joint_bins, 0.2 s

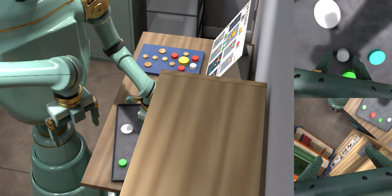R joints 123 20 -108 82 -95 106 -157, 482 -93 478, 0 0 -100, 0 100 0, 110. L joints -14 20 -2 111 57 -114 67, 269 309 28, 0 -1 -100, -35 94 -1, 52. Torso joints 457. Base. Camera 1225 -389 1348, -58 42 -70, 61 79 -3

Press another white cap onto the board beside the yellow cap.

128 128 128 128 128 128 128 255 127 128 127 125 125 133 125 119 128 128 128 128
